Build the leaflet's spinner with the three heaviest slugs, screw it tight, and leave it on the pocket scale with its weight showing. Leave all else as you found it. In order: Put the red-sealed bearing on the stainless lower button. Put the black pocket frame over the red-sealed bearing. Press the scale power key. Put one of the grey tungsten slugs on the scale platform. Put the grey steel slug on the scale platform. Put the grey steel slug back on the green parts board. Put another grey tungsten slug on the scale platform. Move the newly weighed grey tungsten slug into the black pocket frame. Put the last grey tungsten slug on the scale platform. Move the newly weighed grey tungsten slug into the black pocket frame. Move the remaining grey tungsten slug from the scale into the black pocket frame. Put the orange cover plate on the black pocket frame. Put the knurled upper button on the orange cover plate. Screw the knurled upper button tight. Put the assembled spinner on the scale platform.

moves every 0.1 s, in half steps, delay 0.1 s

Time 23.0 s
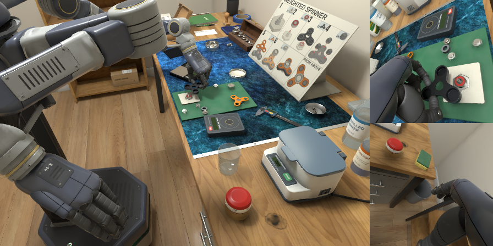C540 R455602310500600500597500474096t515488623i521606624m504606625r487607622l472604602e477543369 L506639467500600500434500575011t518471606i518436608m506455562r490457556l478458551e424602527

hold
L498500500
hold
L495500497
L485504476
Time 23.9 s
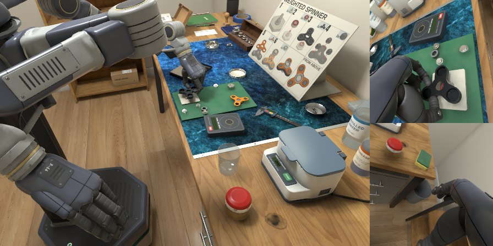C540 R455602310500600500597500474096t515488623i521606624m504606625r487607622l472604602e477543369 L502642461500600500434500575011t518471606i518436608m506455562r490457556l478458551e423605525

L498512502
L498508500
L498506500
L498508500
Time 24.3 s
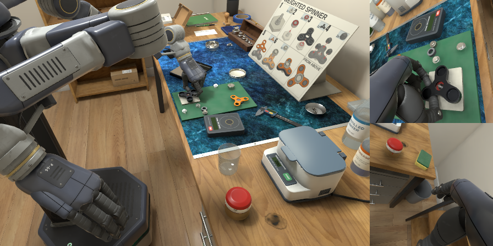C540 R455602310500600500597500474096t515488623i521606624m504606625r487607622l472604602e477543369 L502644461500600500434500575011t518471606i518436608m506455562r490457556l478458551e423606525

L498508502t500497498i501506497
L498504500t500499499i500502499
L498500500t500501500i500499500
Lt500503500i500498500
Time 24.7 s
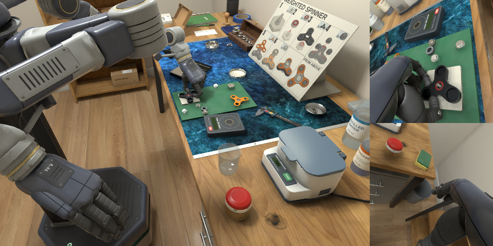C540 R455602310500600500597500474096t515488623i521606624m504606625r487607622l472604602e477543369 L502646461500600500434500575011t518471606i518436608m506455562r490457556l478458551e422606524

Lt500504501i500497500
Lt500504501i500497500
Lt499502500i499497500m500501503r500501502l500501501
Lm500501506r500503503l501502505
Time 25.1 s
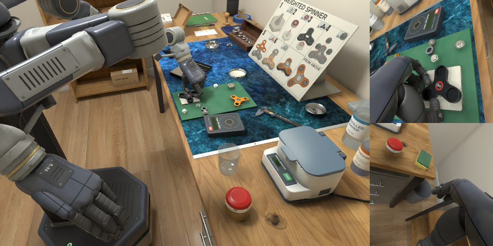C540 R455602310500600500597500474096t515488623i521606624m504606625r487607622l472604602e477543369 L502646461500600500434500575017t518476607i518432608m506455562r490457556l478458551e422606524

Lr500502506l500501503
Lm500500506r500501504l501503503
Lm500500506l501502503
Lr500500502
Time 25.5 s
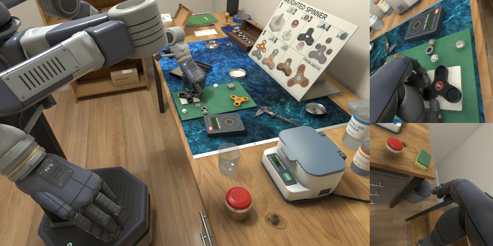C540 R455602310500600500597500474096t515488623i521606624m504606625r487607622l472604602e477543369 L502646461500600500434500575017t517476607i517431608m506456570r490460561l479461555e422606524

Lr500500502l500500502
L498498500m500500501r500500502
L498492500r500500502l500500501
L498484500r500500502l500500501
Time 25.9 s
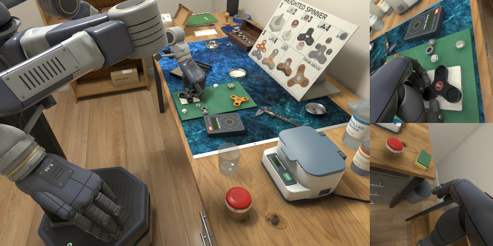C540 R455602310500600500597500474096t515488623i521606624m504606625r487607622l472604602e477543369 L502646461500600500434500575017t517476607i517431608m506456574r490460564l479462558e422606524

L498474500r500500502
L498470502l500499501
L499472518
L497474537e493482519
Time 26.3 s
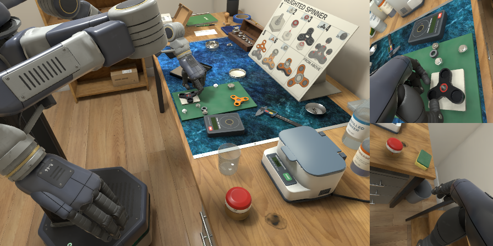C540 R455602310500600500597500474096t515488623i521606624m504606625r487607622l472604602e477543369 L502640462500600500434500576017t517476607i517431608m506456574r490460566l478461559e423604526

L496476545
L496478543
L495486525
L497494508
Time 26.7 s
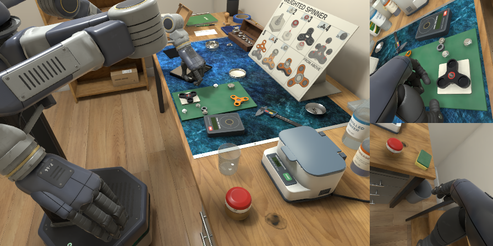C540 R455602310500600500597500474096t515488623i521606624m504606625r487607622l472604602e477543369 L501635471500600500434500575017t517476607i517431608m506456574r490460566l478461559e420601529

hold
hold
hold
Lt513493503i500492503m500501507r500500501
Lt536476500i500470509m498490532r499500517l500501506
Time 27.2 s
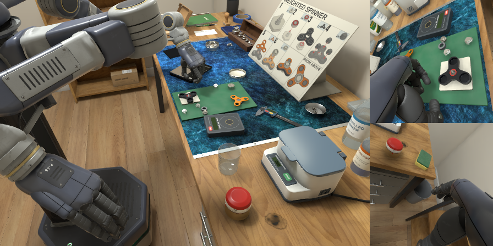C540 R455602310500600500597500474096t515488623i521606624m504606625r487607622l472604602e477543369 L501635471500600500434500575017t518475607i517431608m506456574r490460566l478461559e420601529

Lt546457489i502444501m497446550r496473548l497492530
Lt535444474i508439485m498402527r493421545l487458544
Lt505444467i508463484m500405492r493403514l480425523
Lt490461474i507486490r496426483l482431497
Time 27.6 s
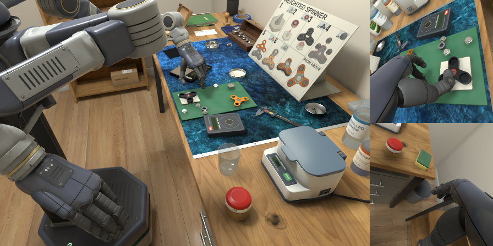C540 R455602310500600500597500474096t515488623i521606624m504606625r487607622l472604602e477543369 L501635471500600500434500575037t570425593i521367606m503381624r485408621l470437602e420601529

Lt494482485i504495495m501489492r500477488l494468489
Lt496497499i499506506m500508507r501497497l500491493
L498500500t497514510i491536524m499548521r501521512l502505503
Lt487529515i491569528m500589500r504569510l507538511
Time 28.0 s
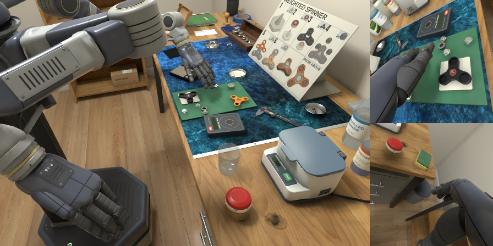C540 R455602310500600500597500474096t515488623i521606624m504606625r487607622l472604602e477543369 L501635471500600500434500575023t560399575i525364605m504358612r483364606l459386593e420601529

Lt476541509i495577515m502587466r506592475l515570491
Lt469543496i499551502m503552453r506569450l515564465
Lt475531493i500522497r503526455l518530458
Lt486517497l506505477
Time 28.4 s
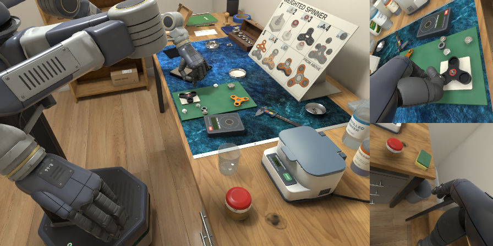C540 R455602310500600500597500474096t515488623i521606624m504606625r487607622l472604602e477543369 L501635471500600500434500575000t531445584i517444627m506455583r490460577l476459575e420601529

Lt495505498i500502500m500501494r500500494
L498498502t498502498i500505499l500500497
L498498516i501506498l500500498
L498498533
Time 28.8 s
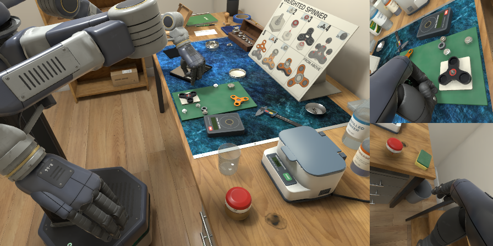C540 R455602310500600500597500474096t515488623i521606624m504606625r487607622l472604602e477543369 L501635472500600500434500576000t522455581i517449626m506457575r490460566l478461560e420601530

L497498551
L497498563i500502500
L495498563i500502499e480490517
L496498559i500501500
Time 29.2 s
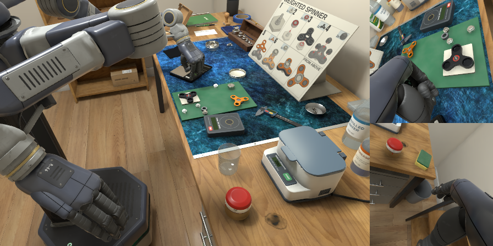C540 R455602310500600500597500474096t515488623i521606624m504606625r487607622l472604602e477543369 L501635483500600499434500575000t521456580i517453624m506457575r490460566l478461560e415600533

L496498547
L498498533i500499501
L498498516
hold
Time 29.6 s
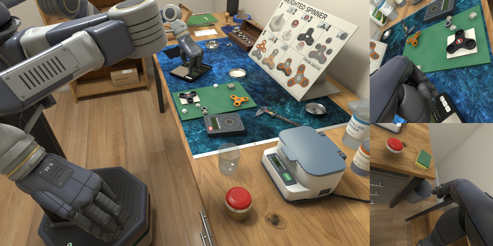C540 R455602310500600500597500474096t515488623i521606624m504606625r487607622l472604602e477543369 L501635493500600499434500575000t521456580i518453624m506457575r490460566l478461560e413600534

hold
hold
L500514498
L501530496
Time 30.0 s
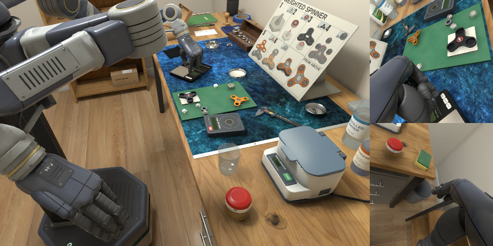C540 R455602310500600500597500474096t515488623i521606624m504606625r487607622l472604602e477543369 L501636493500600500434500575000t521456580i518454624m506457575r490460566l478461560e413600534

L499528496
L500518498
L498512500
L498510500
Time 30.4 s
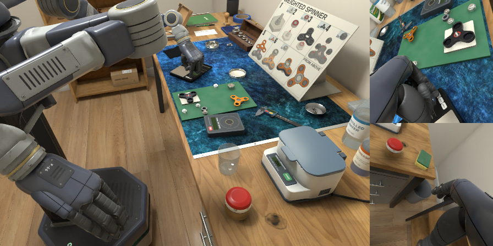C540 R455602310500600500597500474096t515488623i521606624m504606625r487607622l472604602e477543369 L501641492500600500434500575000t521456580i518454624m506457575r490460566l478461560e412602532

L498506500
hold
Li499498501
hold
L498502500i499497501
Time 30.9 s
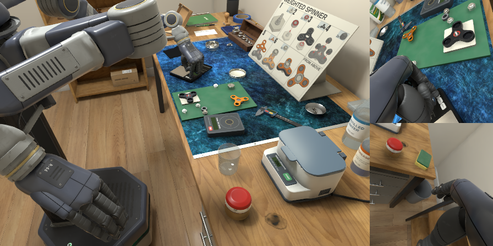C540 R455602310500600500597500474096t515488623i521606624m504606625r487607622l472604602e477543369 L501641492500600499434500575000t521456580i518454624m506457575r490460566l478461560e412603532

L498490502
L498476500i499497501
L498458498e508478515
L498446500i500501500
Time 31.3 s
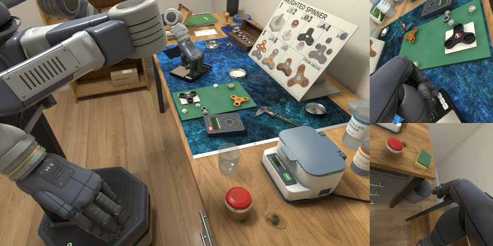C540 R455602311500600500597500474096t515488623i521606624m504606625r487607622l472604602e477543369 L501637492500600500434500575000t521456580i517451625m506457575r490460566l478461560e413600534

L498450500
L498462498
L498478498
hold
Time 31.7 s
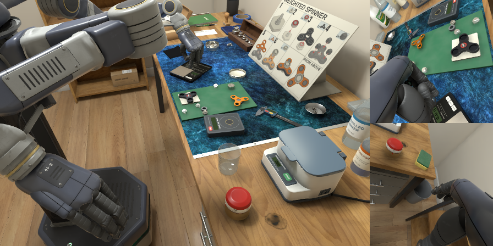C540 R455602310500600500597500474096t515488623i521606624m504606625r487607622l472604602e477543369 L501628492500600500434500575000t521456580i517452624m506457575r490460566l478461560e415597535

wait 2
Lt500500502i500497501
Lt499501516i498483504
Lt497518537i498468504
Lt495546540i498452499l501500500
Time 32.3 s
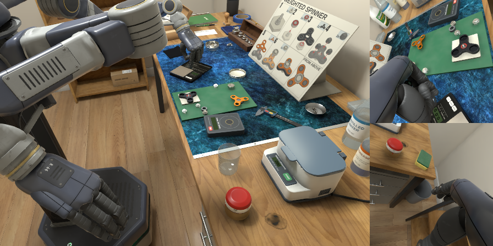C540 R455602310500600500597500474096t515488623i521606624m504606625r487607622l472604602e477543369 L501628492500600500434500575000t520456591i516442627m506457575r490460566l478461560e415597535

Lt496551525i500463497
hold
Lt499516498i500488497
Lt499506498
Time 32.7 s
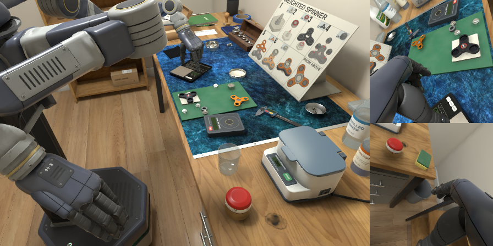C540 R455602310500600500597500474096t515488623i521606624m504606625r487607622l472604602e477543369 L501628492500600500434500575065t516508624i515400625m506457575r490460566l478461560e415597535

hold
Li500497499
Lt500501500
hold
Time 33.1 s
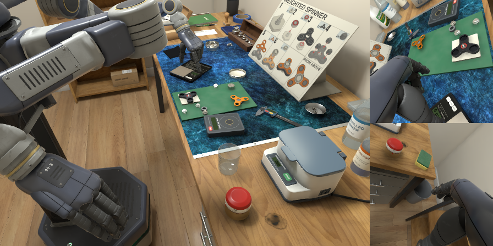C540 R455602310500600500597500474096t515488623i521606624m504606625r487607622l472604602e477543369 L501628492500600500434500575071t515512623i515396624m506457575r490460566l478461560e415597535

hold
L517508490500496500500t500495501i500502500
L537516477500488500500t500488502i500510502
L558524464502482500500t500488501i500512501
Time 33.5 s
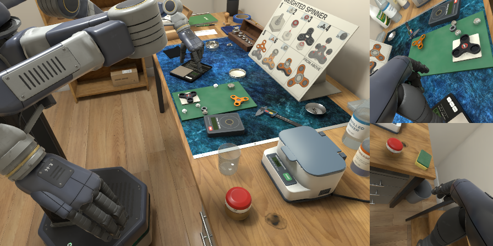C540 R455602311500600500597500474096t515488623i521606624m504606625r487607622l472604602e477543369 L504630491500600500433500574068t515509624i515397624m506457575r490460566l478461560e418597534

L571532456502478500500t500489499i500515495
L572534452500478498500t500490493i500512491e560496469
L566530454500480498500t500488485i501513483
L554522466500482498500t501489484i501511487
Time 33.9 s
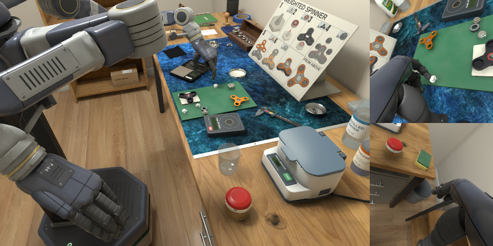C540 R455602310500600500597500474096t515488623i521606624m504606625r487607622l472604602e477543369 L519637481499600500422499562041t515493621i515416618m506457575r490460566l478461560e431596527

L537514477500488498500t501490489i501510493
L519506489500494498500t501488495i501510499
L504500497t501490498i501511500
Lt501490499i501505500
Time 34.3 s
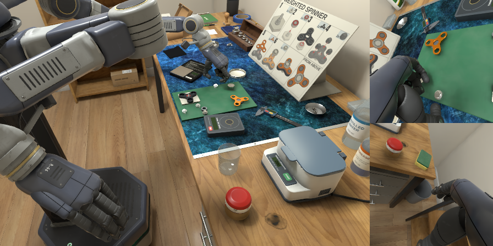C540 R455602310500600500597500474096t515488623i521606624m504606625r487607622l472604602e477543369 L526640477499600500417500556020t517478607i517430608m506457575r490460566l478461560e435596524

Lt500499500i500501499
Lt499503500i500502499m500499498r500499499l501499499
Lt500501500i500502500m500499500r500499500l501500500
Lt501497500
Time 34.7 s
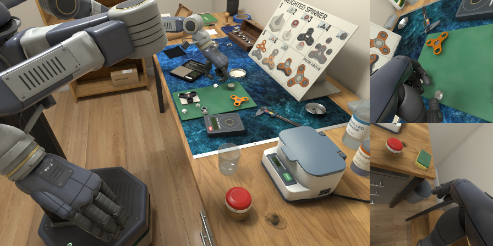C540 R455602310500600500597500474096t515488623i521606624m504606625r487607622l472604602e477543369 L526640477500600500417500556015t516475606i517434607m506456573r490460565l479461559e435596524

Lt501496500m500500501r500500501
Lt500499499i500502499
L498506500t500498499i501504499m500500498r500500498l500500498
L500516500t500498500i500501500m500500501r500501500l500499500
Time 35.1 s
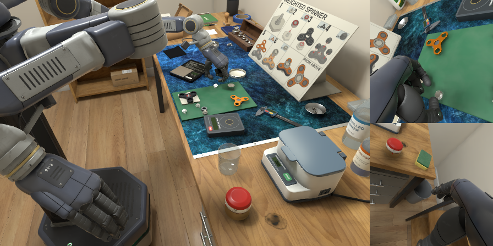C540 R455602310500600500597500474096t515488623i521606624m504606625r487607622l472604602e477543369 L526640477500600500417500556011t517472606i518436607m506456574r490460566l479461560e435597524

L500522500t500498500i500502500m500500499r500500499l500500499
L500520500t500498501m500500501r500500501l500500501
L498514500t500499500
L498510498t501497499i501504499m500500498r500499498l500500498
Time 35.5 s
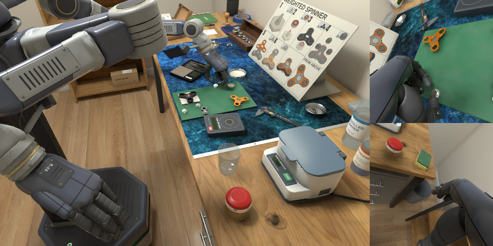C540 R455602310500600500597500474096t515488623i521606624m504606625r487607622l472604602e477543369 L526644477500600500417500556007t517469606i518438607m506457573r490460566l479461559e434598523

L498506500t500500499i500501500m500500501r499500500l501500500
Lt500499500i500499500r500500501l500500501
Lt500500501
Lt500497501i500504501
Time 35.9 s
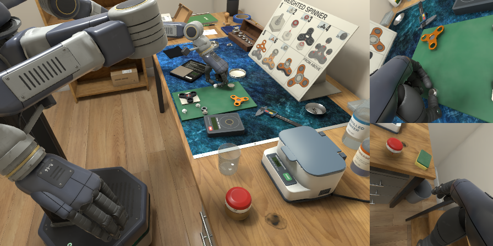C540 R455602310500600500597500474096t515488623i521606624m504606625r487607622l472604602e477543369 L526646477500600500417500556006t518468606i518438607m506457574r490460566l479461560e434599523

Lt500496500
Lt500496500i500505500
Lt500497500i501506500
Lt500501499i500502499
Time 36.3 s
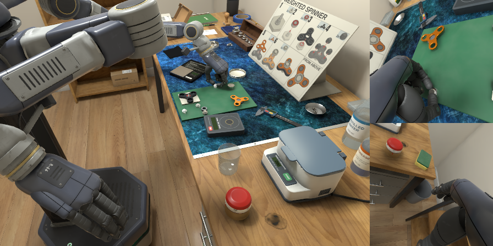C540 R455602310500600500597500474096t515488623i521606624m504606625r487607622l472604602e477543369 L526645477500600500417500556001t517465607i518442609m506457574r490460566l478461560e434599523

Lt501498497i501504497m500500498r500500498l501500498
Lm500500497r500500497l501500497
Lt501495498i501504498m500500497
Lt500496498m500500497r500500497l501500497
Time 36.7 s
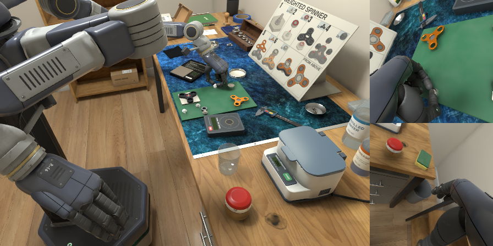C540 R455602310500600500597500474096t515488623i521606624m504606625r487607622l472604602e477543369 L526646477500600500417500556001t518466606i519443608m506457571r490460564l479461557e434599523

Lm500500497r500500497
Lm500500497r500500497l500500498
Lm500500497r500500497l500500498
L498494498
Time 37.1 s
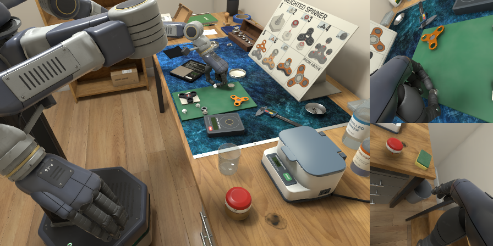C540 R455602310500600500597500474096t515488623i521606624m504606625r487607622l472604602e477543369 L526646477500600500417500556001t518466606i519443608m506457568r490460560l479461555e434599523

L498488498m500500497r500499498l500499498
L498480500
L496476503
L489474512m500499499r499499499l500499499
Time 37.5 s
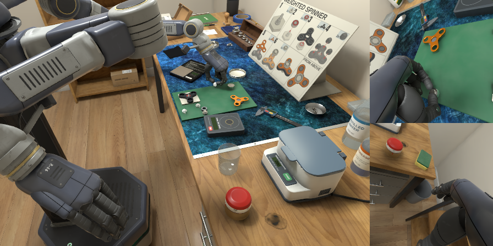C540 R455602310500600500597500474096t515488623i521606624m504606625r487607622l472604602e477543369 L526642477500600500417500556001t518466606i519443608m506457565r491459558l479460553e434598524

L479474523500498500500e485490520
L463480541
L449488557
L439494569
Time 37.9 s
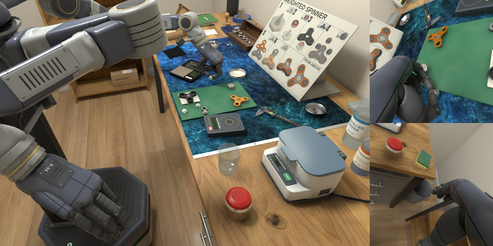C540 R455602310500600500597500474096t515488623i521606624m504606625r487607622l472604602e477543369 L519638486500600500417500556002t518466606i519443608m506456564r490458558l478459552e426598529

L435496574
L434498576e429508524
L434500574e428506520
L437502569e435508511
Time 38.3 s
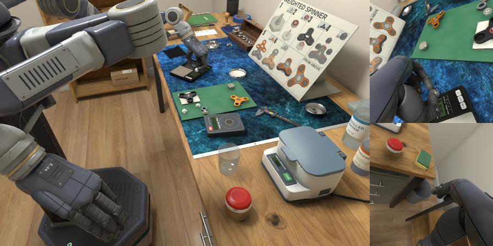C540 R455602310500600500597500474096t515488623i521606624m504606625r487607622l472604602e477543369 L505638503500600500417500555002t518466606i519443608m506456564r490458558l478459552e410601534

L444502562500498502500e444506506
L458504548e458504504
L470510532
L484516516
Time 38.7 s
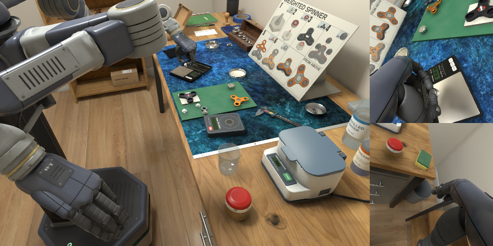C540 R455602311500600500597500474096t515488623i521606624m504606625r487607622l472604602e477543369 L495639514500600500416500555002t518466606i519443608m506456564r490458558l478459552e399603535

L495518505
L500516498
L500510498t500497499i500503499r500499500
L498504500t500499500i500501500r500499500
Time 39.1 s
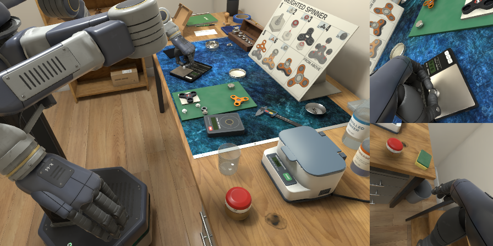C540 R455602311500600500597500474096t515488623i521606624m504606625r487607622l472604602e477543369 L495643514499600500416500555002t518466606i519443608m506456564r490458558l478459552e398604533

L498500500t500501500i500499500r500501500
Lt500503500i500497500r500501500
Lt500503500i500496500
Lt500501500i500496500m500501504r500500502l500500502
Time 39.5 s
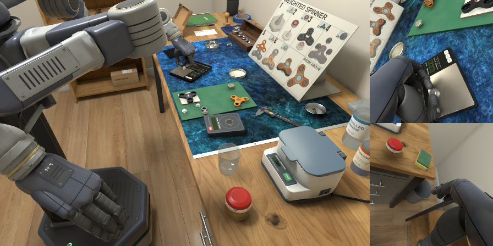C540 R455602310500600500597500474096t515488623i521606624m504606625r487607622l472604602e477543369 L494643514499600500416500555006t518468606i519440608m506456564r490459558l478459552e398604533

Lm500500506r500502503l500501503
Lm500501507r500501506
Li499500500m500500506l501502503
Ll501501503
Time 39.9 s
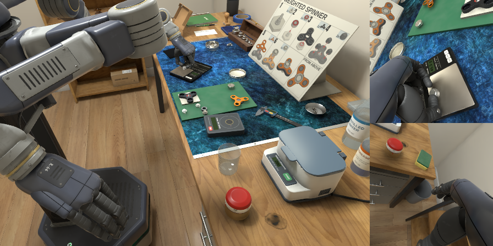C540 R455602310500600500597500474096t515488623i521606624m504606625r487607622l472604602e477543369 L494643514499600500416500555006t518468606i518438608m506457572r490460563l478460555e398604533

Lr500500502l501501503
Lr500500502l500500502
L498494498m500500501l500500502
L498486498
L498478500
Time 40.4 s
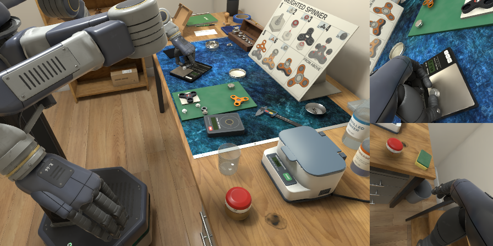C540 R455602311500600500597500474096t515488623i521606624m504606625r487607622l472604602e477543369 L494642514499600500416500555006t518468606i518438608m506457574r490460566l479461559e398604534

L499476496t500502500i500498499
L499484478
L498494454
L498500430e507508493
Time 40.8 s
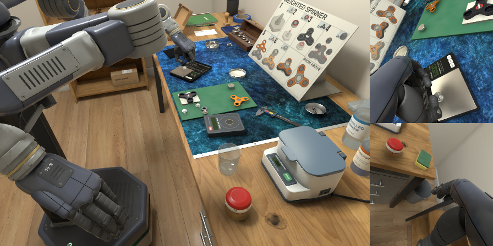C540 R455602311500600500597500474096t515488623i521606624m504606625r487607622l472604602e477543369 L494639511500600500416500555008t518470606i518436607m506457574r490460566l479461559e399604534

L498500411e513510490
L498500399e520514485
L497500393e528516482
L497500393e533516479
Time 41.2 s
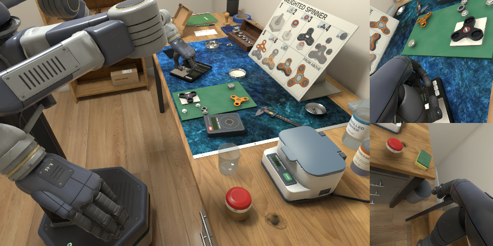C540 R455602310500600500597500474096t515488623i521606624m504606625r487607622l472604602e477543369 L494639491499600500416499555009t518470606i518436607m506457574r490460566l479461559e404606531

L497500393e539516476
L497500393e545514474
L497500393e550512471
L497500393500500498500e554510466
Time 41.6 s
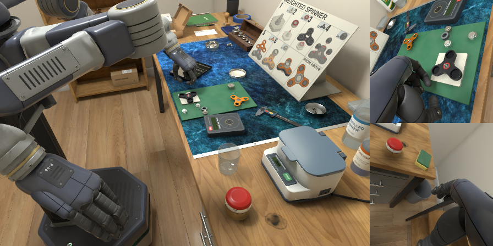C540 R455602310500600500597500474096t515488623i521606624m504606625r487607622l472604602e477543369 L494639467499600500416499555009t518470606i518436607m506457574r490460566l479461559e414609525

L496500396e555508462
L496500402e555506460
L498500413e551504461
L497500434e540502468
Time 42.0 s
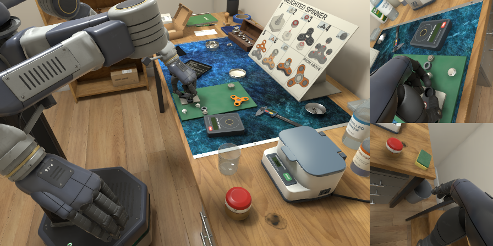C540 R455602310500600500597500474096t515488623i521606624m504606625r487607622l472604602e477543369 L494639444500600500416500555009t518470606i518436607m506457574r490460566l479461559e426611516

L498500456
L499498478
L497498494
hold
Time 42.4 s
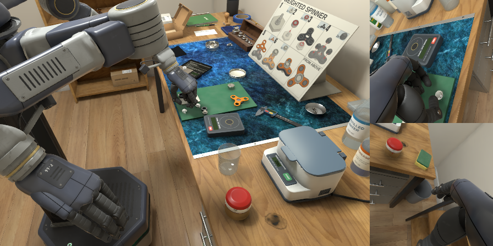C540 R455602310500600500597500474096t515488623i521606624m504606625r487607622l472604602e477543369 L494640436500600500416500555009t518470606i518436607m506457574r490460566l479461559e430611513

hold
hold
hold
L500512502t500499500i500501500
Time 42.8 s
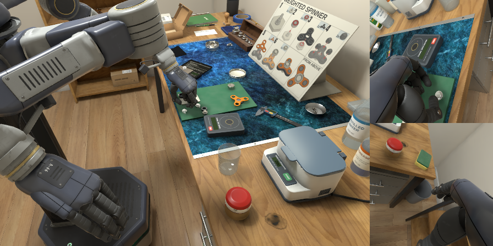C540 R455602310500600500597500474096t515488623i521606624m504606625r487607622l472604602e477543369 L494640436500600500416500555009t518470606i518436607m506457574r490460566l479461559e430611513

L500524502t500496499i500503499m500500497r500499498l500499498
L498524502t500499500i500501500m500499500r500499500l500499500
L498516500t500497499i500502499m500500499r500500499l500500499
L498512500t500501500i500501500m500500501r500501501l500500501
